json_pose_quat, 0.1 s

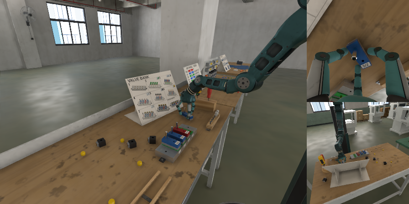R 520 -167 30, 0 0 -100, -100 -8 0, 57, tips 0 -37 153, 32 18 153, -31 18 153. Base. Camera 224 733 493, 49 -79 -38, -85 -53 1
{"arm": {"position": [0.520, -0.167, 0.030], "rotation": [0.002, 0.734, -0.679, -0.001], "gripper": 0.057, "thumb": [0.000, -0.037, 0.153], "index": [0.032, 0.018, 0.153], "middle": [-0.031, 0.018, 0.153]}, "base": [0.000, 0.000, 0.000]}

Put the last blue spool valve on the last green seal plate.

{"arm": {"position": [0.520, -0.167, 0.028], "rotation": [0.001, 0.734, -0.679, 0.000], "thumb": [0.000, -0.036, 0.153], "index": [0.032, 0.019, 0.153], "middle": [-0.032, 0.018, 0.153]}}
